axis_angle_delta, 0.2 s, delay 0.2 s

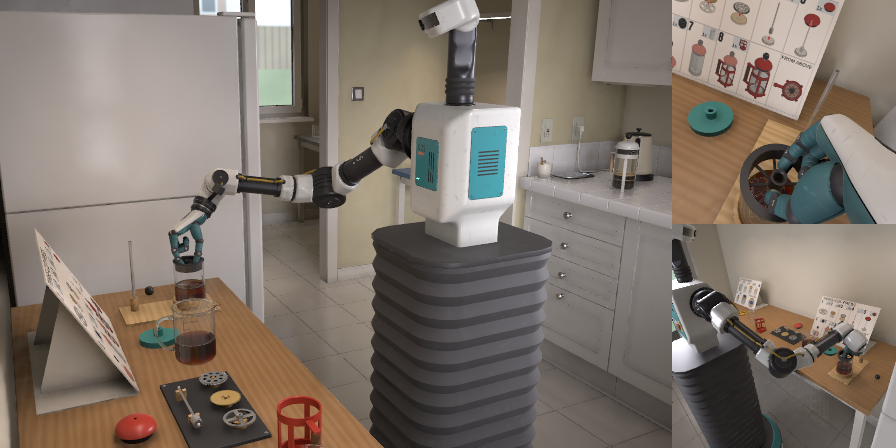R 489 -490 133, 1 39 -92, 100 0 1, 12, tips 15 28 124, 15 66 125, 6 44 69, -10 40 61, -21 39 55. Base. Camera 888 1206 686, -43 -87 -26, -90 44 1

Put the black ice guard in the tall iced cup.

position: 0.0 0.0 2.0; rotation: 0.74 0.67 0.10 0.1; gripper: 1.4; thumb: 0.0 -0.1 0.0; index: 0.0 0.1 0.0; middle: 0.0 0.0 0.4; ring: 0.0 -0.1 0.3; little: 0.0 -0.1 0.3
base: 0.0 0.0 0.0
